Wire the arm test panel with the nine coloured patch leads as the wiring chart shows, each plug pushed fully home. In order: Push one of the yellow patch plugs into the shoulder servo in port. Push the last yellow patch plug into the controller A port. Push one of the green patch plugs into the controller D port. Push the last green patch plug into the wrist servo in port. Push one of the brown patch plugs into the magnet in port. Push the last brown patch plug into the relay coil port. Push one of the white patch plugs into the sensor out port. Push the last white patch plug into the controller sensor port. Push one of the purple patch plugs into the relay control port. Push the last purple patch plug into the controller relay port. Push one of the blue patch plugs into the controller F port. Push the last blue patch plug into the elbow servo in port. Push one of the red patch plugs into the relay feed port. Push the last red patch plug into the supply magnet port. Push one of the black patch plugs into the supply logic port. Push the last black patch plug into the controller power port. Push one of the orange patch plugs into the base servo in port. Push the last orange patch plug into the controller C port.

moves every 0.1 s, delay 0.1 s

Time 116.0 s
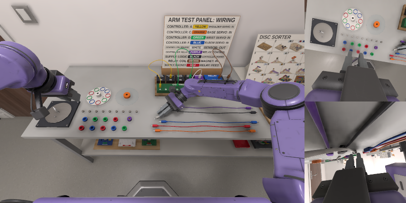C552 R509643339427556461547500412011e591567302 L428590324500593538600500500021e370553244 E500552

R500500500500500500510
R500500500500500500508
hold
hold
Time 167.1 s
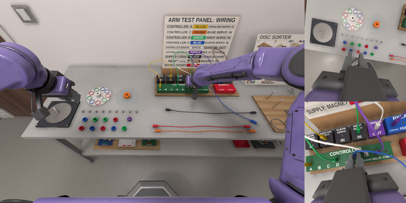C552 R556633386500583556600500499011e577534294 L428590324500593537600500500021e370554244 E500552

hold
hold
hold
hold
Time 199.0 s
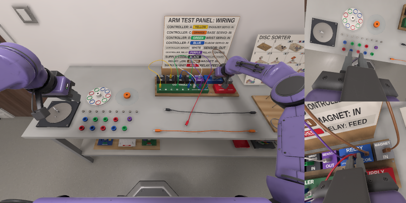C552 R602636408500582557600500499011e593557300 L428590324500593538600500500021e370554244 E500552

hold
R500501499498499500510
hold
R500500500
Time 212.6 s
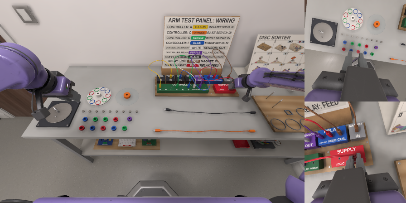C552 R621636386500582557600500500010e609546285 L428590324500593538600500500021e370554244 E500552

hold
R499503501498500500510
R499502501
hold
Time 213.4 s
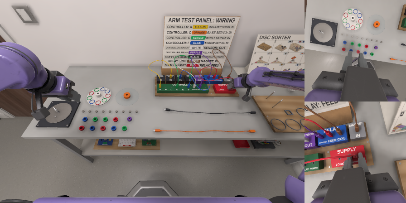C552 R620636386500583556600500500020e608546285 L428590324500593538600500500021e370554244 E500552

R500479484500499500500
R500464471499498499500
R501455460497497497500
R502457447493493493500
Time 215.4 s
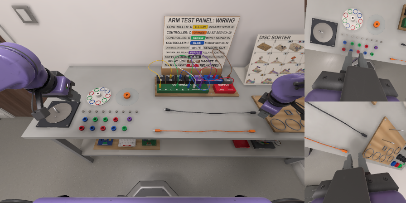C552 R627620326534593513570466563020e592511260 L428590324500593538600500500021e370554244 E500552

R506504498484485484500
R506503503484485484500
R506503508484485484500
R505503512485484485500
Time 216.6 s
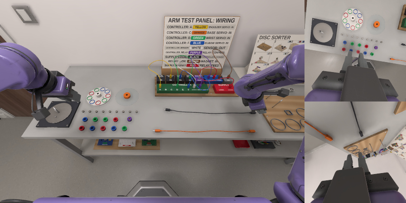C552 R632624336573569499515486598020e573522286 L428590324500593538600500500021e370554244 E500552

R504526525489488488500
R502530519492491491500
R501529513495494494500
R501522507
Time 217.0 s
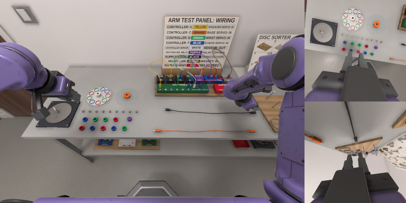C552 R633631344581558501501497600020e569533296 L428590324500593538600500500021e370554244 E500552

hold
hold
hold
hold
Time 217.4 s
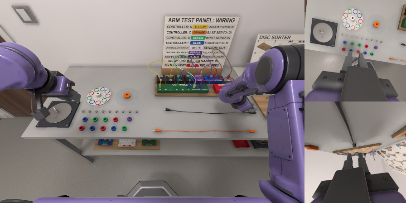C552 R634636346583556502498500600020e568538299 L428590324500593538600500500021e370554244 E500552

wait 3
R508504500
R516508501
R522514501
R522518501
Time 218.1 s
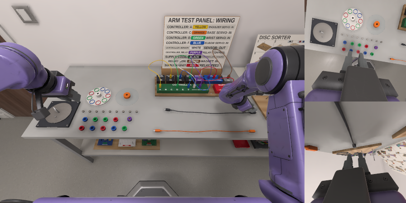C552 R635637346583556502498500600020e569539300 L428590324500593538600500500021e370554244 E500552

R517520501
R510520500
R505517500
R502513500
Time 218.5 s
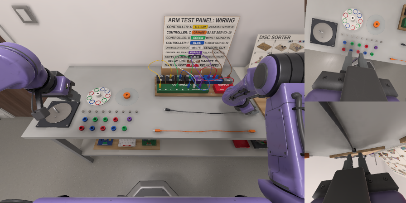C552 R641643346583556501498500600020e571544302 L428590324500593538600500500021e370554244 E500552

R501508500
hold
hold
R500501500499500500479
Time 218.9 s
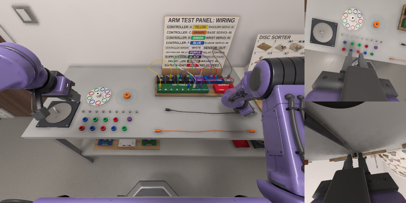C552 R641646347583556502498500600020e572547303 L428590324500593538600500500021e370554244 E500552

Re504500499
hold
hold
hold
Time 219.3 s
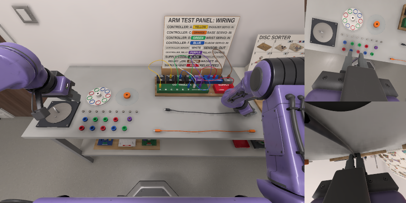C552 R641646347583556501498500600011e572547303 L428590324500593538600500500021e370554244 E500552

hold
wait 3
R500487499501501501500
R499473499503502503500
R497459499507506507500
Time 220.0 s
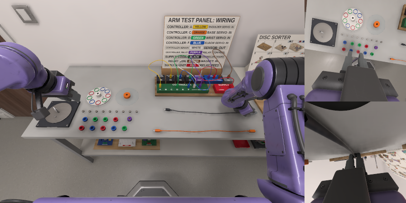C552 R641645346583556501498500600011e573547303 L428590324500593538600500500021e370554244 E500552

R494454498510510510500
R492458498513514513500
R492465498514515515500
R492473499515516516500e523471473
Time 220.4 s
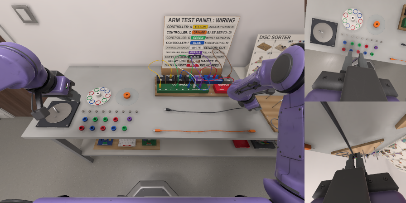C552 R640633346578562500506492599011e575535296 L428590324500593538600500500021e370554244 E500552

R492478499515516516500e524476474
R491481499515516516500e523480476
R490483500515516516500e521483477
R489485501516516516500e520485477
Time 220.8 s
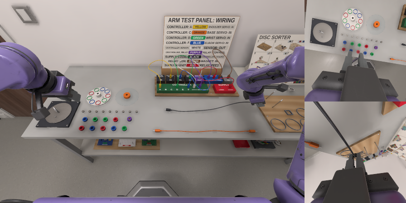C552 R638626346567574499525479595011e581527288 L428590324500593538600500500021e370554244 E500552

R489486503516516516500
R489487504516516516500
R488487505515516516500
R487487507515516516500
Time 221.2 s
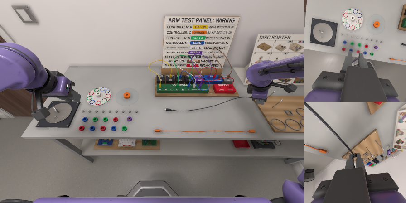C552 R634621346554584502544470585011e587523282 L428590324500593537600500500021e370554244 E500552

R485487509515516516500
R483489511516515516500
R482490514516515516500
R481493515516515516500
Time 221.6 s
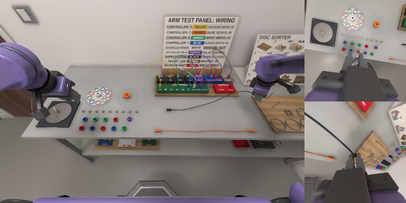C552 R630618349540591508562467571011e592521276 L428590324500593538600500500021e370554244 E500552

R480496517516516516500
R479500518515516516500
R478503520515516516500
R478506522515516516500
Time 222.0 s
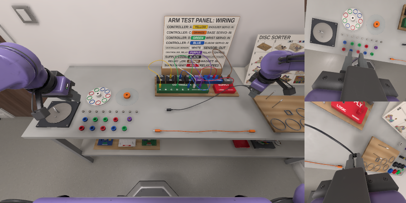C552 R624616353527595518578468554011e595520273 L428590324500593538600500500021e370554244 E500552

R478509523516516516500
R478510525516516516500
R479512527516515515500
R480513529516515516500
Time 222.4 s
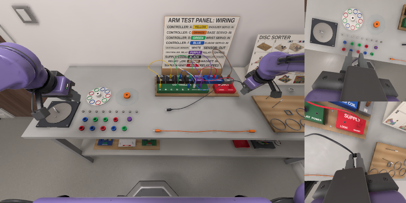C552 R617618360515594529590475535011e597522274 L428590324500593538600500500021e370554244 E500552

R481514531516515516500
R482515534516516516500
R483517536515515515500
R484519539514514513500
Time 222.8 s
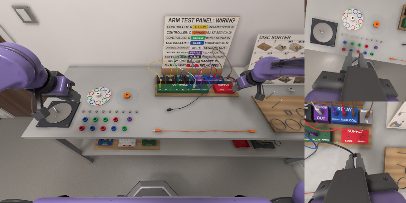C552 R612622369506590543598486517011e599526277 L428590324500593538600500500021e370554244 E500552

R487521540512512511500
R490521537509509508500
R494519532506505506500
R497513521
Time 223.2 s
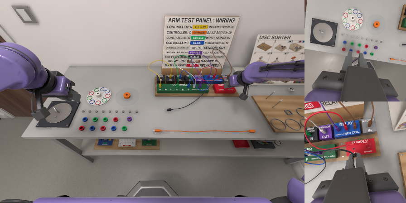C552 R607628380501585553600497502011e599533283 L428590324500593538600500500021e370554244 E500552

R499508512
hold
R500501501501500500500
R500500500
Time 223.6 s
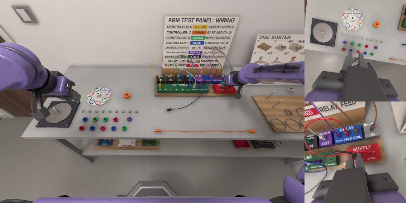C552 R606632386500583556600501500011e599537287 L428590324500593538600500500021e370554244 E500552

hold
hold
hold
hold
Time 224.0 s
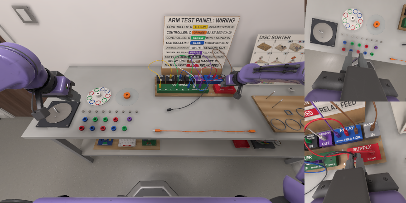C552 R606632386500583556600500500011e599538287 L428590324500593538600500500021e370554244 E500552

hold
R500501500
R500503500
R500505500
R500507500
R500507500
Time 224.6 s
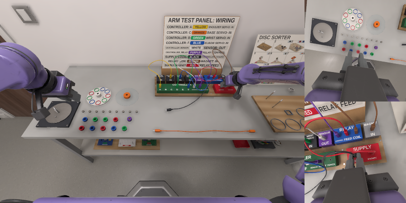C552 R606633386500583556600500500011e599538287 L428590324500593538600500500021e370554244 E500552

R500507500
R500507500
R500509500
R500510500
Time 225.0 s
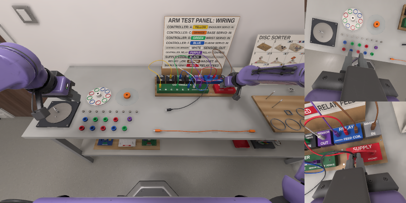C551 R607634386500582557600500500011e600539288 L428590324500593538600500500021e370554244 E500552

R500511500
R500513500
R500514500
R500516500
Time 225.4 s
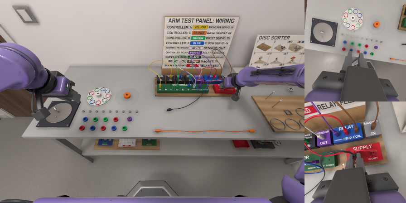C551 R607635387500582558600500500011e600540289 L428590324500593538600500500021e370554245 E500552

R500516500
R501502501499500500500
hold
hold
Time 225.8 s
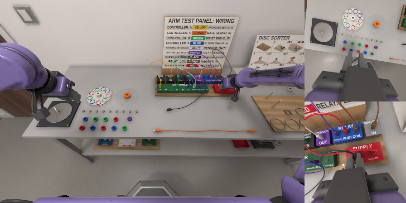C551 R607636387500582558600500500011e600540289 L428590324500593538600500500021e370554245 E500552

hold
hold
hold
R500501500499500500510
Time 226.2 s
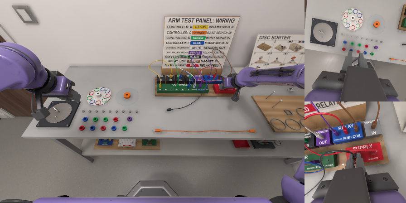C551 R607636386500582557600500500011e600540289 L428590324500593538600500500021e370554245 E500552

R500500500
hold
hold
hold
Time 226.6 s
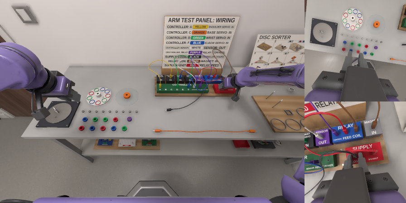C552 R606636386500583556600500500021e599540288 L428590324500593537600500500021e370554244 E500552

R500497498
R500489492
R499477483499500500500
R497462471498501501500
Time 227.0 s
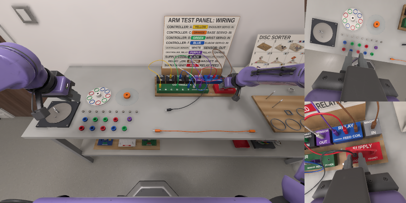C552 R606635385500583556600500500021e599539288 L428590324500593537600500500021e370554244 E500552

R493451460496503503500
R486449450493506506500
R478453442489509509500
R471461437486512512500
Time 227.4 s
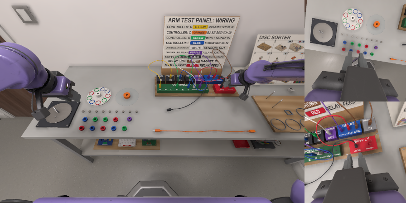C552 R604621374499585553600503497021e599527279 L428590324500593537600500500021e370554244 E500552

R467468435483514514500
R465474436482515515500
R463479438481515515500
R463483442481515515500
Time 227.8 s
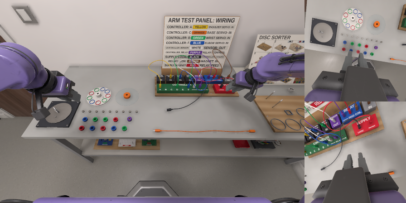C552 R595611355493591540597515482021e594515265 L428590324500593537600500500021e370554244 E500552

R462486446480515516500
R462488451480515516500e477484482
R462489456480515516500e464484491
R462492463481515516500e463487497
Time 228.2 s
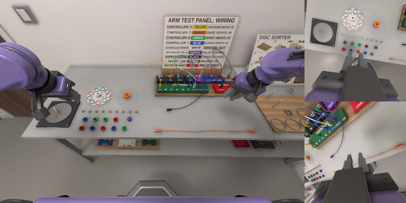C552 R584607339484596524590524463021e589509256 L428590324500593538600500500021e370554244 E500552

R462493469481515516500e471492501
R461496476482515516500e484498505
R462499482481515516500e494501509
R463502489481515516500e500505516
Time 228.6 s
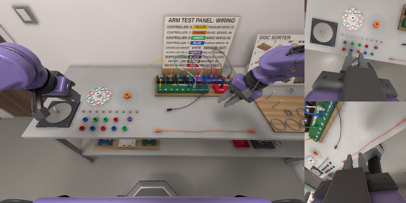C552 R573605330471595510578529445021e579505255 L428590324500593537600500500021e370554244 E500552

R463505495481515516500e504508522
R463508502482515516500e506512527
R462511507482515516500
R463513513482515516500
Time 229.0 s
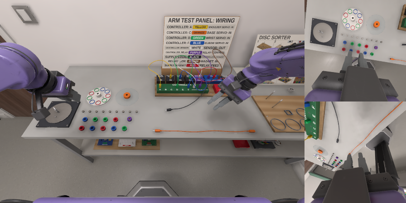C552 R561606328457590497564528428021e579507260 L428590324500593538600500500021e370554244 E500552

R463516518482515516500
R464519523482515516500
R463521526482515516500
R463524529482515516500
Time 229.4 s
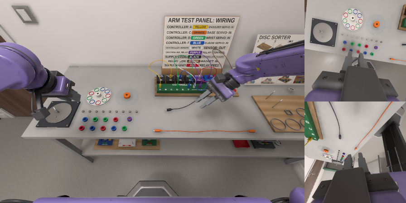C552 R550611333442581488547522415021e581513272 L428590324500593538600500500021e370554244 E500552

R463528532483516516500
R464533534483516515500
R465538535484515515500
R469542533485514513500
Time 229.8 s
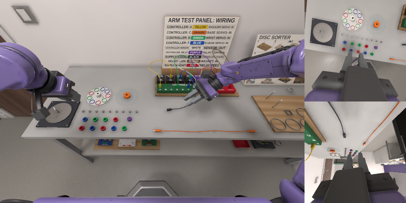C552 R539619342428568485530511405021e584525286 L428590324500593538600500500021e370554244 E500552

R474544528488512511500
R482542520492509508500
R489536513495506505500
R495525507498503503500
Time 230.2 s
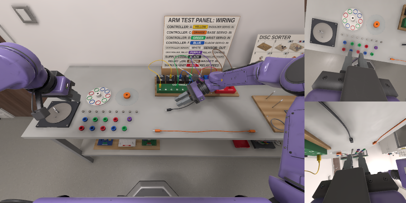C552 R532632350420557485519501402021e584541297 L428590324500593538600500500021e370554244 E500552

R498514503
R499506501
hold
hold
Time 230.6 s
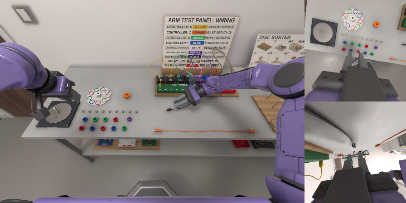C552 R531636352418556486517500401021e584547300 L428590324500593538600500500021e370554244 E500552

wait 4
R493504499
R486509498e490502504
R481515497
R481518497
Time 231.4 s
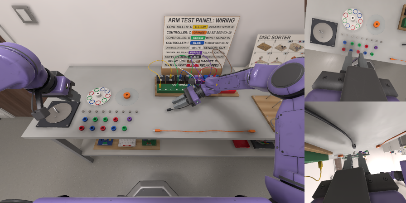C552 R528638352418556486517500401021e583548300 L428590324500593538600500500021e370554244 E500552

R486519498
R492518499500501500500
R496516499
R499512499
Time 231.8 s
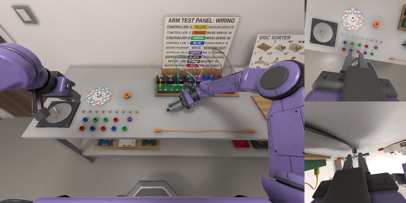C552 R524644351418556486517500401021e580551302 L428590324500593538600500500021e370554244 E500552

R500508499
hold
hold
R500501500500500500479
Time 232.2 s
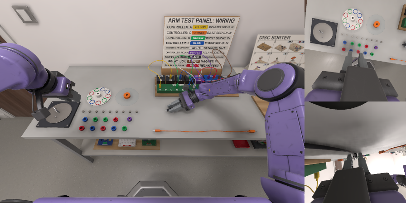C552 R524646351418556486516500401020e580553303 L428590324500593538600500500021e370554244 E500552

hold
hold
hold
hold
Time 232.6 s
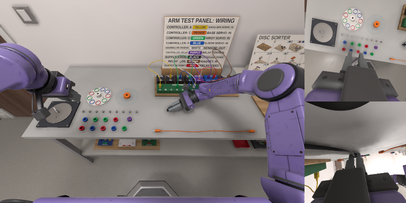C552 R524646351418556486517500401011e580553303 L428590324500593538600500500021e370554244 E500552

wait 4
R501487501501499499500
R503472502502498498500
R507453503505496495500
R513441503508493493500
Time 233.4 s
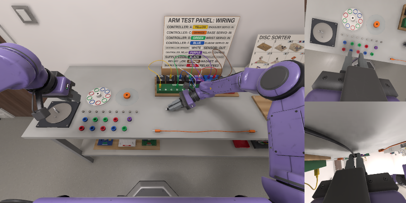C552 R525642351419557486517501402011e580551302 L428590324500593537600500500021e370554244 E500552

R518434504512490490500
R522432505514488488500e491449472
R525435506515486486500e488453471
R526438506516485485500e487458472
